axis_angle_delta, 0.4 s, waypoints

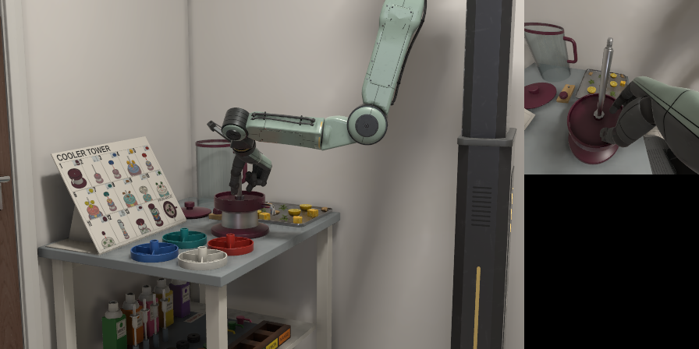R 560 -87 142, 37 -17 -91, -41 -91 0, 22, tips 20 28 149, 20 85 150, 8 53 89, -13 48 80. Camera -238 1842 548, 35 -92 -17, -93 -36 -1

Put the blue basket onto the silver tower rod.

position: 6.3 14.6 -0.7; rotation: 0.00 -0.01 1.00 27.7; gripper: 2.2; thumb: 0.0 -0.1 0.0; index: 0.0 0.0 0.0; middle: 0.0 0.0 0.0; ring: 0.0 0.0 0.0
